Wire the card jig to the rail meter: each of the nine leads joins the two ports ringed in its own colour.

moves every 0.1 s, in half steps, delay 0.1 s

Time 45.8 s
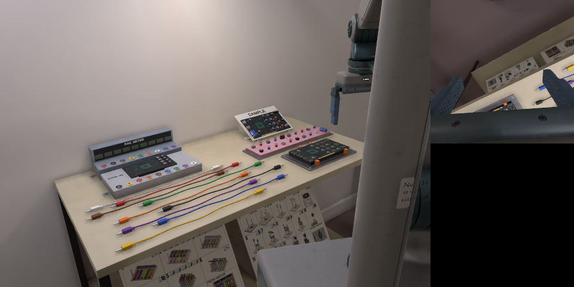C523 R592580470501600501401501484110e578480394

hold
B504500504
B514500515
B528501531
R497502505 B541502546
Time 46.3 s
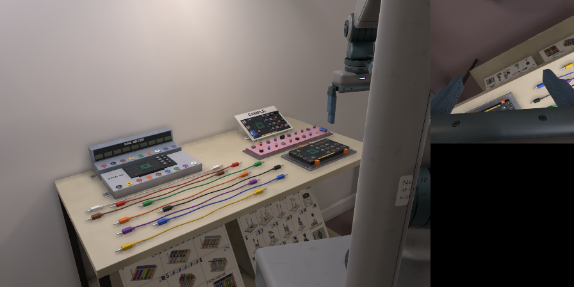C523 R589580473500600501402501482110e577480396

B551503557
R497500501 B558503563
R497500501 B562504567
B563504567
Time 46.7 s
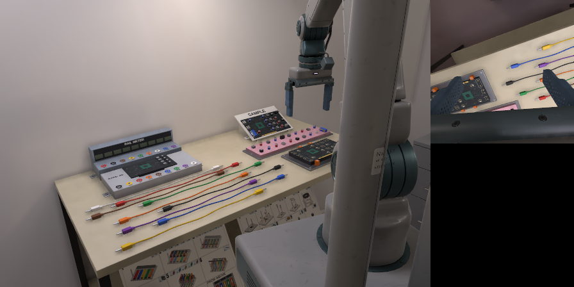C523 R562580496500600501406501465110e565480415

B560504564
B553503555
B543502545
B531501532
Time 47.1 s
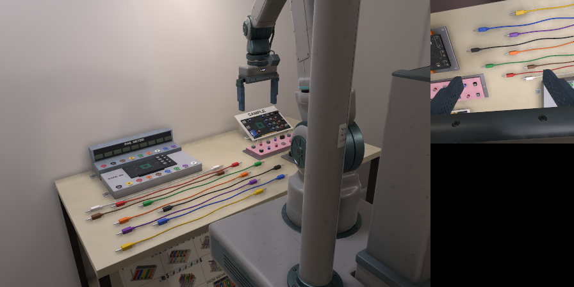C523 R529580514501600500414501449110e547480436

R504500498 B517501518
hold
R505498499
hold
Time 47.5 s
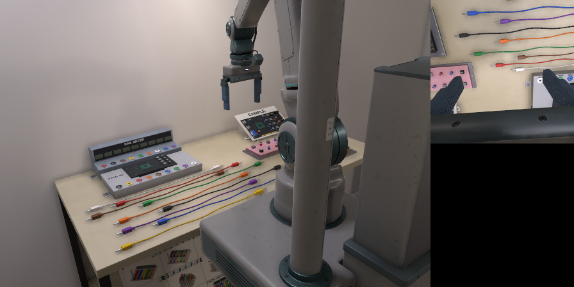C523 R521580518501600501417501445110e539480443

hold
hold
hold
B500500500
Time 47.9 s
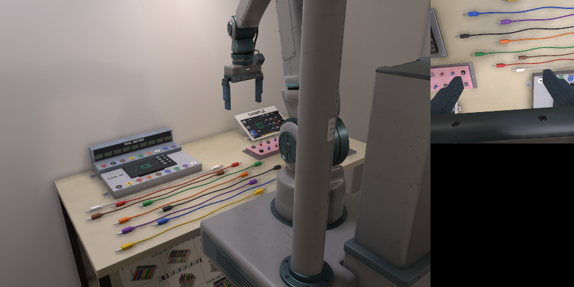C523 R521580518500600501417501445110e540480443

hold
hold
R500498500e502508497
Re502514492
Re503516490
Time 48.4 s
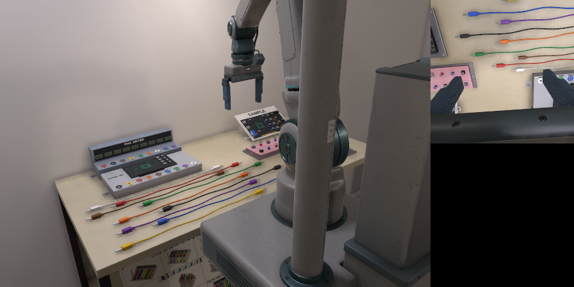C523 R521580518500600501417501445110e540480443

Re503518490
Re503520490
Re504524489
Re504526489
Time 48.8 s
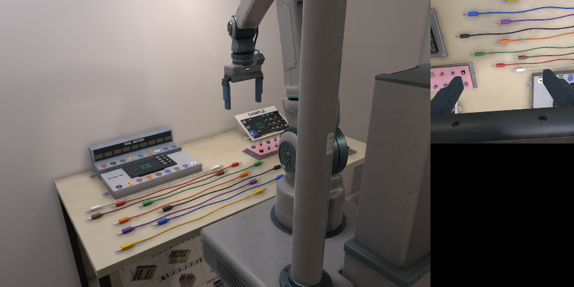C523 R521580518500600501417501445110e541484441

Re504530489
Re504532489
Re505534487
R500498500e504536489
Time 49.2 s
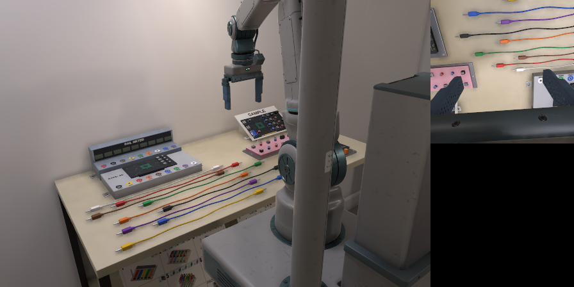C523 R521580518500600501417501445110e542490438

Re504538489
Re503540490
Re505540491
Re504540493
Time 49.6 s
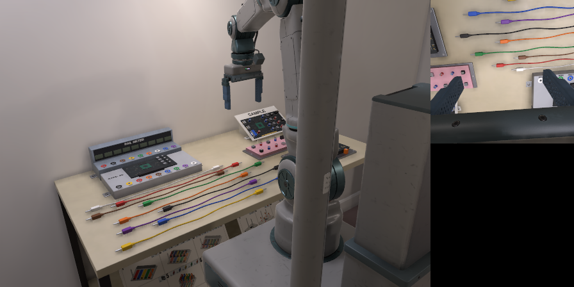C523 R521580518500600501417501445110e542499436

Re502540492
Re501540494
Re503540495
Re502540497
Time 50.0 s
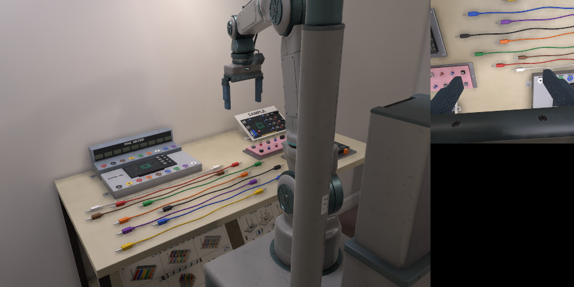C523 R521580518500600501417501445110e543507434

Re502540497
Re501540498
R499500502e500540500
Re500540500
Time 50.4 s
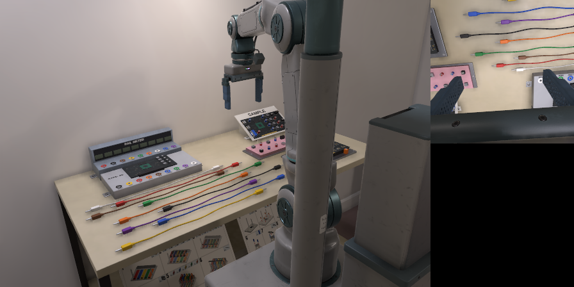C523 R521580518500600501416501445110e544516433

Re500540500
Re500540500
Re499540502
R500502500e499542502
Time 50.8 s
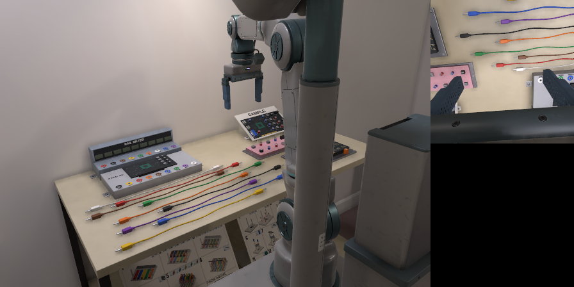C523 R521580518500600501416501445110e544524433

Re498544503
Re498538503
Re500528504
Re500520504
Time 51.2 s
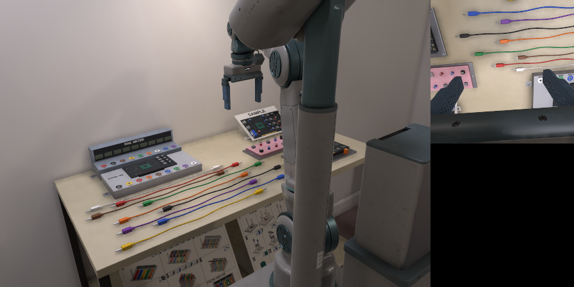C523 R521580518500600501416501445110e543533434

R502502501e498518503
Re499514502
hold
hold
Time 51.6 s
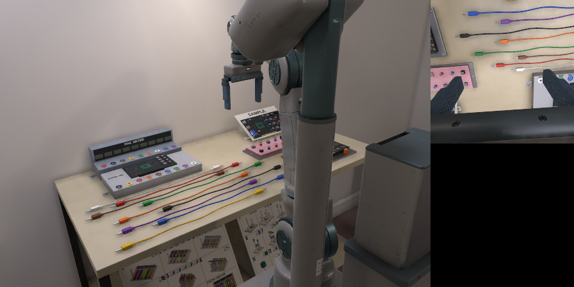C523 R521580518500600501416501445110e543537434

hold
hold
R482512483496508500460
R463522465490520501460
R445530448487528502460
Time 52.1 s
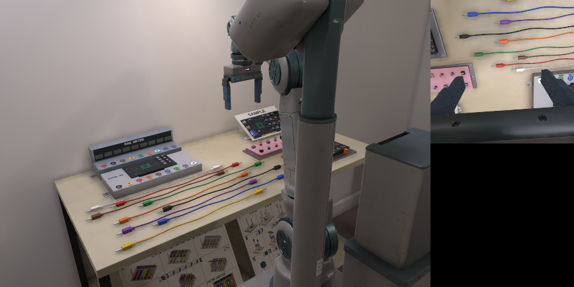C523 R520581517500600500415500447090e543537434

R440534440487534502460
R436536435486536501472
R433536436483536502500
R433536436483536502500
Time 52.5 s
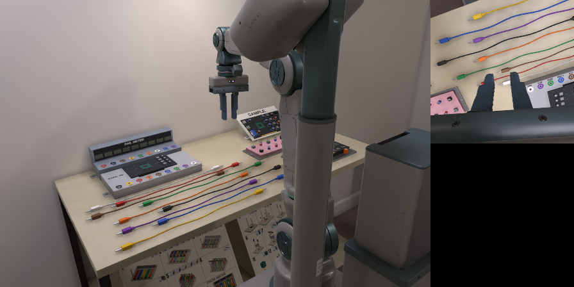C523 R507588505498600490405495469022e543536430

R435536437485536503500
R434536439485536503500
R434536439485536503500
R432536438485534503500
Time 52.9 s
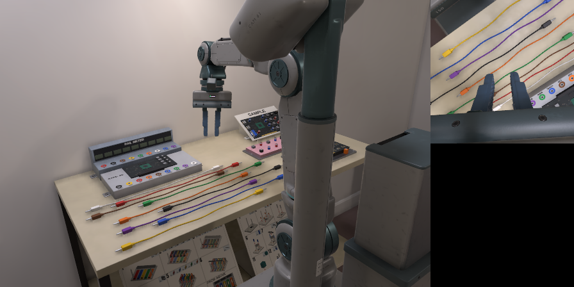C523 R493596491493598480400491496022e542536428

R433534436484536504500
R432534438484536504500
R434534439486536504500
R433534441486536504500
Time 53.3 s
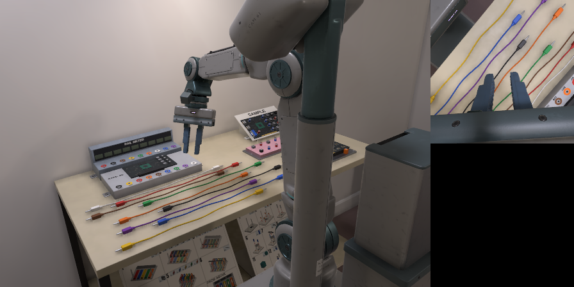C523 R479604478484595472403490523022e542536426

R433534441484536504500
R433536441484536504500
R433536441485536505500
R433534441485536505500
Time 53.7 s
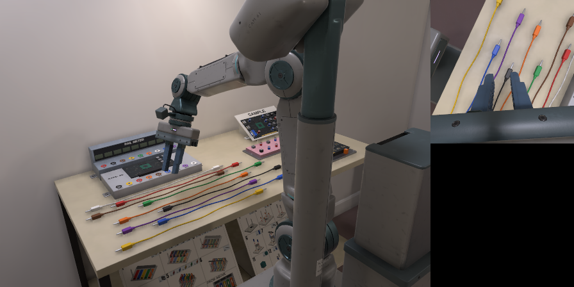C523 R464611464473591467413492549022e541536425

R432534442485536505500
R430534441485536505500
R435536444485534505500
R449544457488532505500
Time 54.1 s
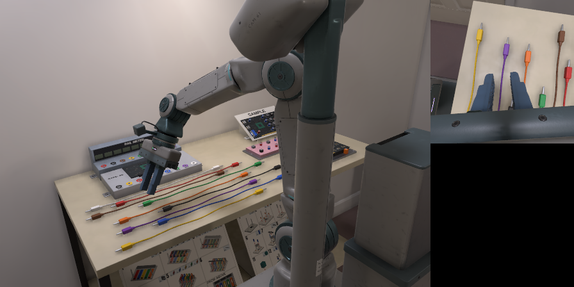C523 R449619452461586466429496571022e539536425

R467550474491528504500
R484534488494518503500
hold
hold
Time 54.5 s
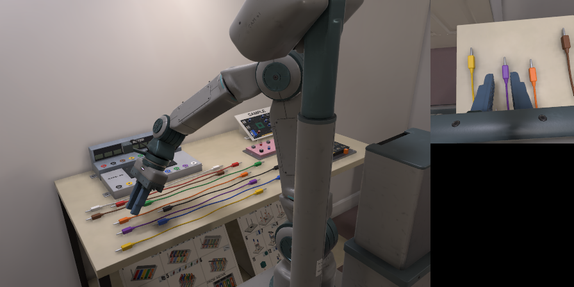C523 R441628445453582468445500583022e536537426

hold
R497504498494498510500
R494506499487498523500
R493508500482500527500
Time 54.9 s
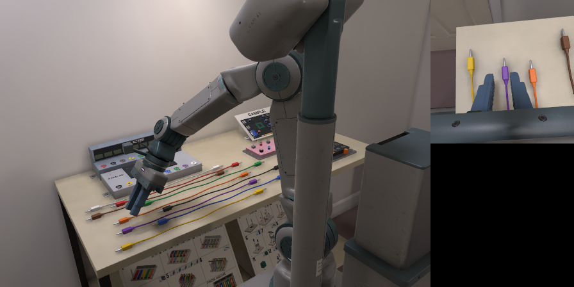C523 R441628444450580467444500583022e536537426

R492506498482500527500
R492508498482502527500
R492512498483502525500
R489530498491500516500
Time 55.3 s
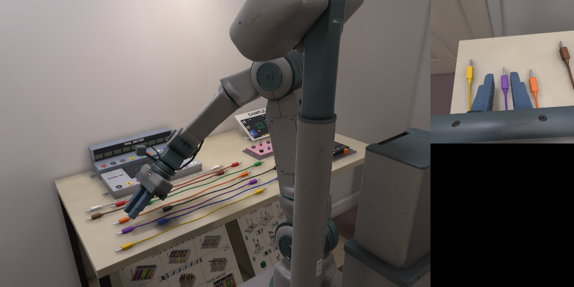C523 R439630444436564457445500583022e534538431

R487546495
R490542494
R496528495
R498512499
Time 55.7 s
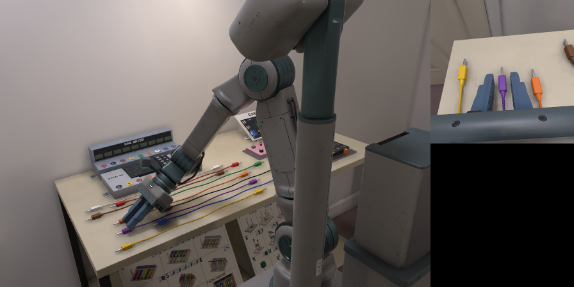C523 R437637443432558455444500583022e528540437

hold
hold
hold
R500500500500500500478
hold
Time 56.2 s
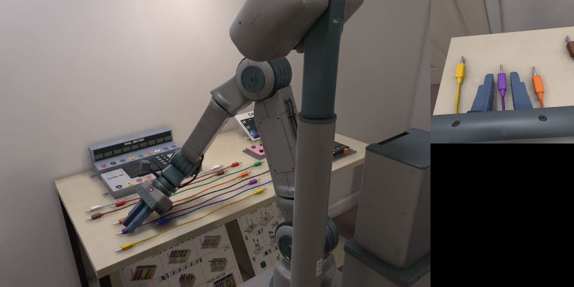C523 R437639443432558455444500583022e527540438

hold
hold
R502488501503498499500
R501466505511492497500
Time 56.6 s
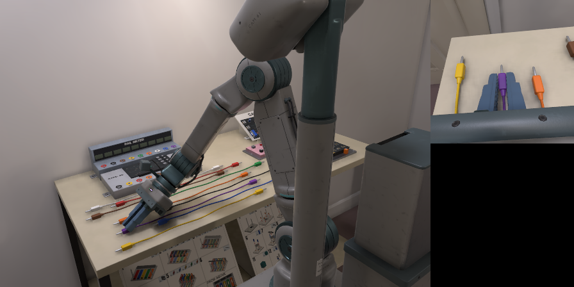C523 R437639443432558455444500583011e527540438

R505452519519484495500
R510452543523480492500
R514462564527478490500
R517468572529476489500
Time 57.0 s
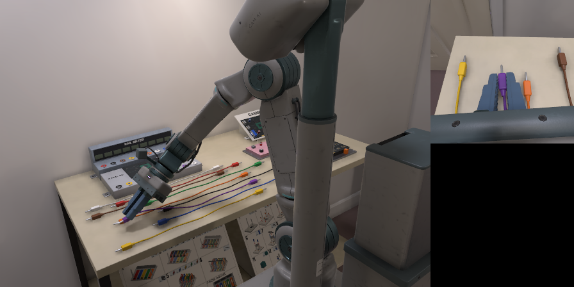C523 R438631448438565456436492577011e531539434

R517472572528476491500
R517474574528478491500
R516474573528478491500
R516472573530476492500
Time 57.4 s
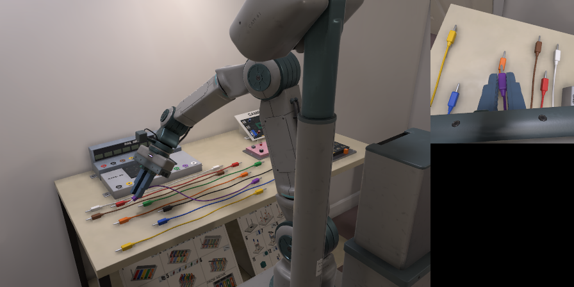C523 R441624463451578462424482562011e531539436

R516474573530476492500
R515476575529478494500
R514478577529478494500
R515480578530478492500
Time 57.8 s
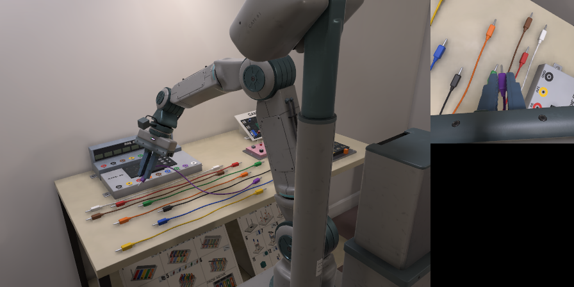C523 R444618479461588472413475543011e529540439

R515482578530476492500
R514484580529476494500
R515488582529478494500
R515490582531478495500
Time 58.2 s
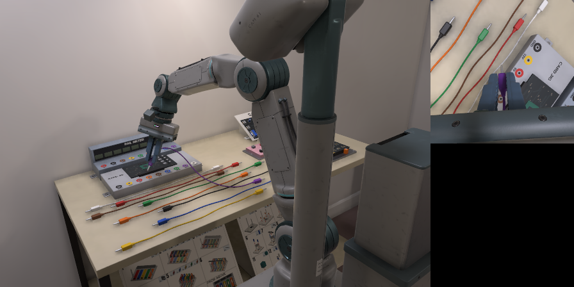C523 R448614496470594486406473522011e526542443

R515492582531478495500
R515496582531478495500
R513498581531478495500
R512498583530478496500
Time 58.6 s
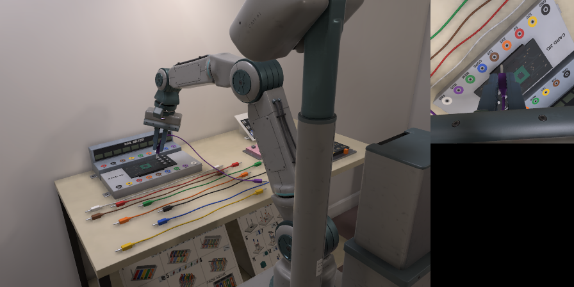C523 R451613514475597503403475500011e524544448

R514498584530476496500
R514500584530476496500
R512498583530478496500
R512498583532478497500
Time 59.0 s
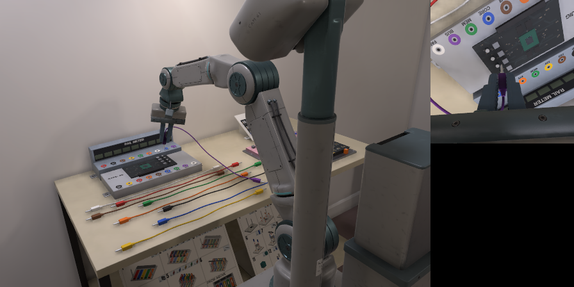C523 R453612532476595520405480478011e522547453

R512500583532478497500
R511498582532478497500
R510508575530478496500
R509526561529478498500
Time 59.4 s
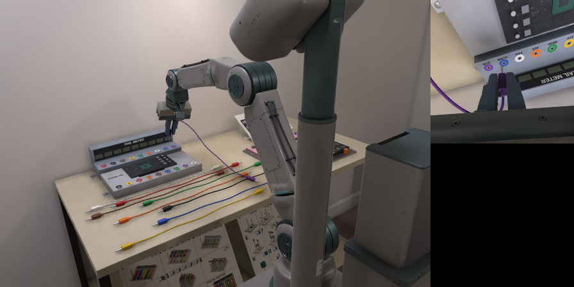C523 R456612550473589537410490459011e522549458

R505540540524482498500
R502540517519486499500
R501530503
R501514498504498500500
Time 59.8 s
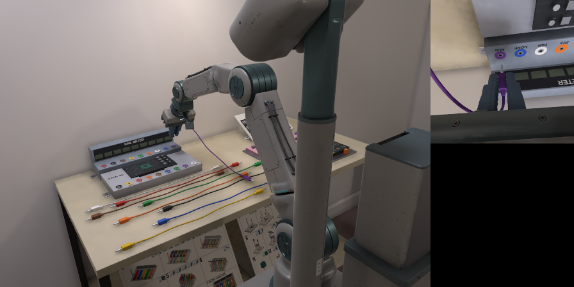C523 R457619559469582548416500446011e523550461

hold
hold
hold
hold
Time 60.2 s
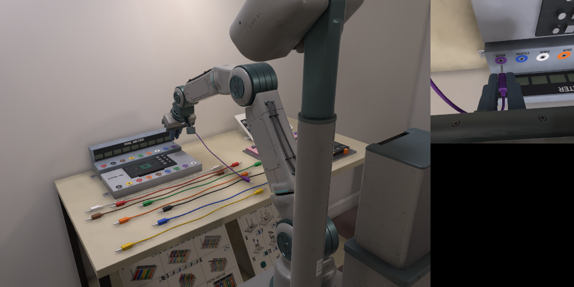C523 R457621559468581549417501445011e523550460

R500506504
R498512508
R499514506
R499514502
R500514500
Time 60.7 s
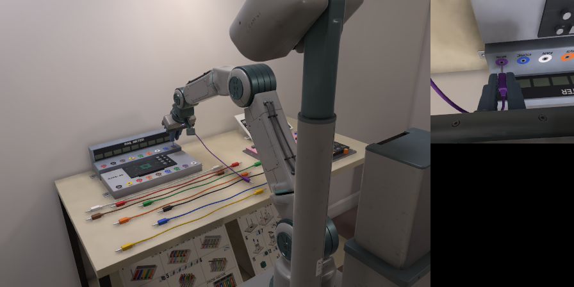C523 R456623560468581549417501445011e522551462

R500514500
hold
R500504500
hold
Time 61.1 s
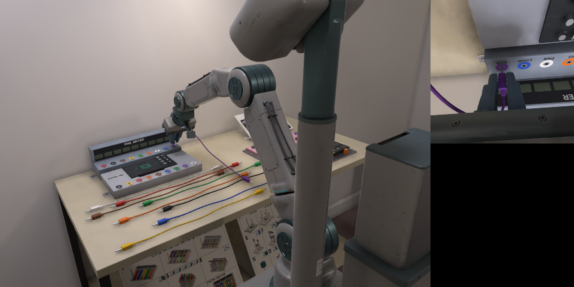C523 R456625560468581549417501445011e522551462

hold
R500516500
R499528502
R497536505
R496538507
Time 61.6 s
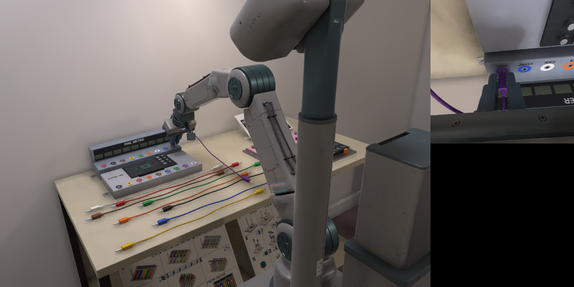C523 R456627560468581549417501445011e522552462

R497532505
R499530502
R499522502
R499512502
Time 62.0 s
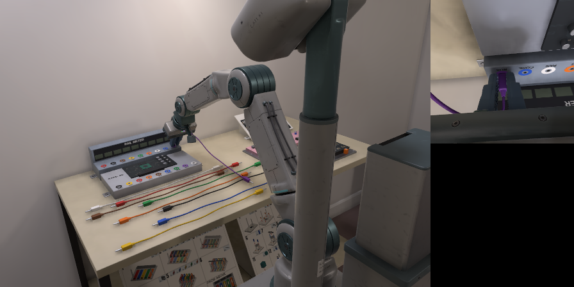C523 R456628560467580551417501445011e522552462

R500504500
R500500500
R500498500
hold
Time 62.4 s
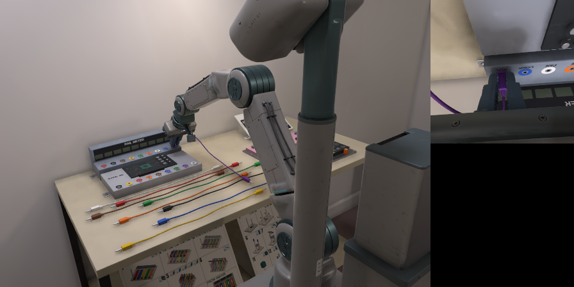C523 R456628560468581549417501445011e522552462

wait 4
R502496501
hold
hold
R501496498500500500511
hold
hold
hold
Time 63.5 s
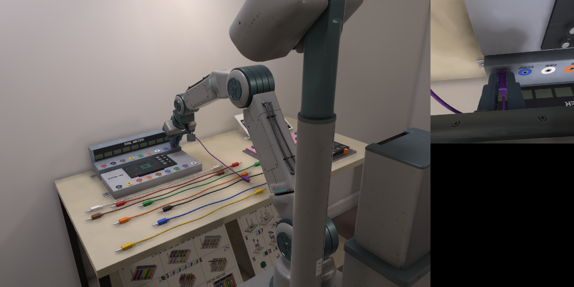C523 R456628560468581549417500445011e522552463

hold
R500502500
R503492495498500499500
R511470485495498497500
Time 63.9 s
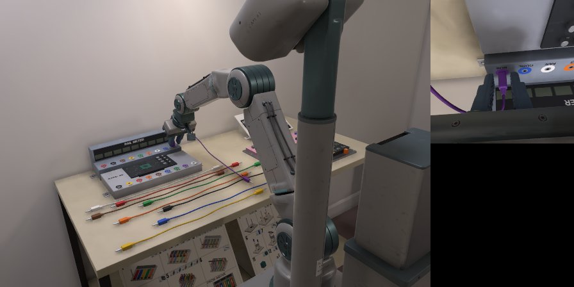C523 R456627560468581549417500445022e522552462

R514448480488498493500
R512434479478496485500
R518430476471496481500
R534432469470496480500
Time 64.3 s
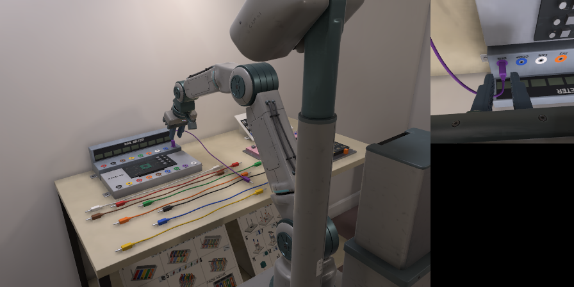C523 R459618556472587541418500443022e523550461

R548448461470494480500
R560466451469494478500
R570484446469496478500
R574494443469496478500
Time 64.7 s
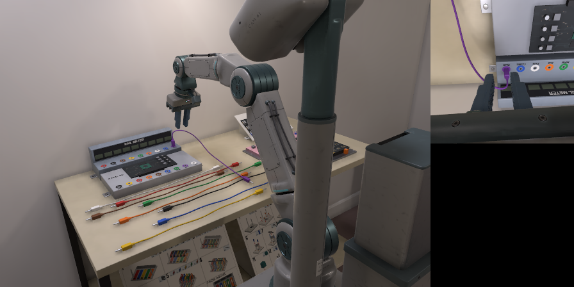C523 R468606548485597520420500440022e524551462

R575502442469494478500
R575506442472494477500
R575510442472496477500
R574516443470496476500
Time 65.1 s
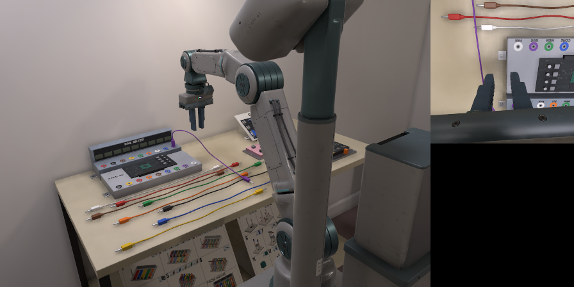C523 R484606536501600499422500438022e527549461

R575522446470496476500
R573528445470496476500
R569534447472496477500
R566540450472494477500
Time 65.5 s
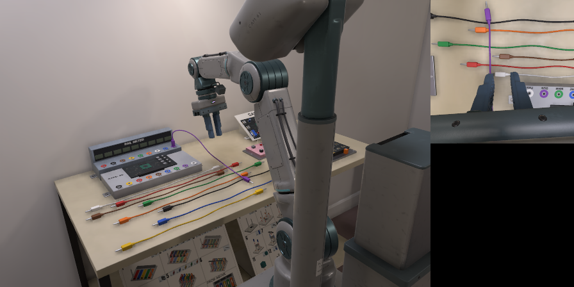C523 R500610524518596478424500435022e530548459

R565542452472494477500
R564542453471496474500
R553546459473496475500
R537552471475496479500
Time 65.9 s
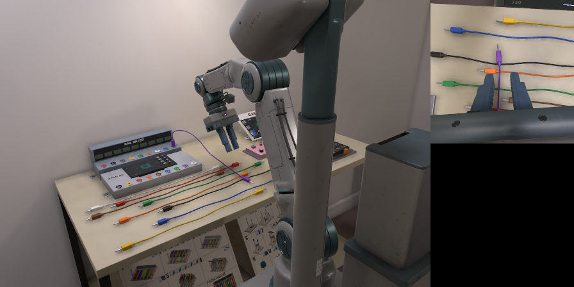C523 R514618514535585461426500433022e530548460

R521542484484496484500
R508520493
hold
R500500500
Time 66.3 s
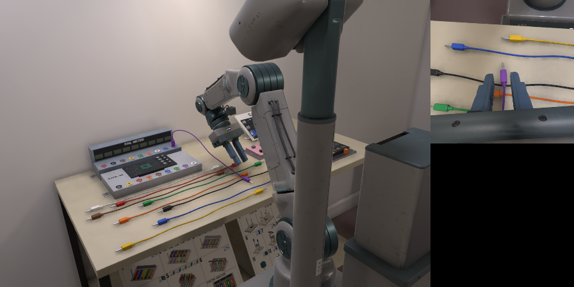C523 R519627510546575452428500431022e528551464

hold
hold
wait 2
R499502502
hold
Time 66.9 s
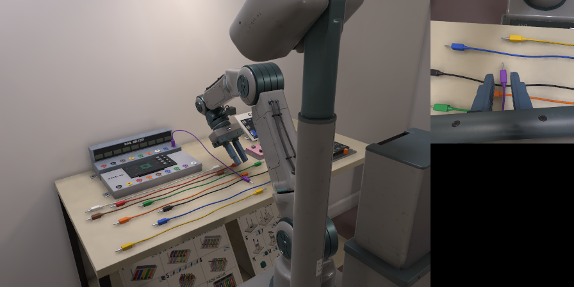C523 R519627510546575452428500431022e528551464

R500500500
hold
R501504498
R508524491501502503500
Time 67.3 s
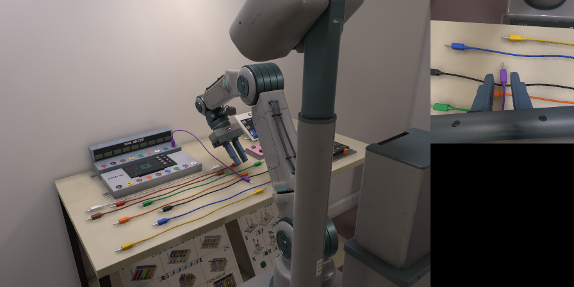C523 R519627510546575452428500431022e528551464

R514544483504504505500
R514550483506502506500
R510544487
R507532492502500501500
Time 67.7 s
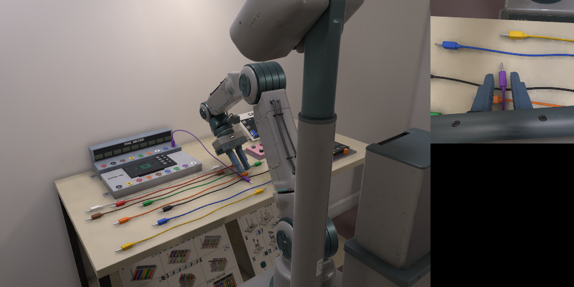C523 R521634507543577453427499432022e529550463

R504520498
R501510498
hold
R500500500
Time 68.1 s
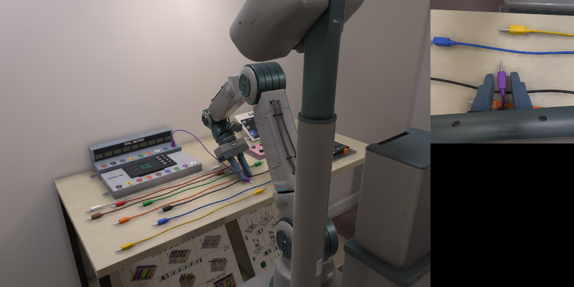C523 R522640506543578454427500432022e529551464

hold
R500500500500500500478
hold
hold
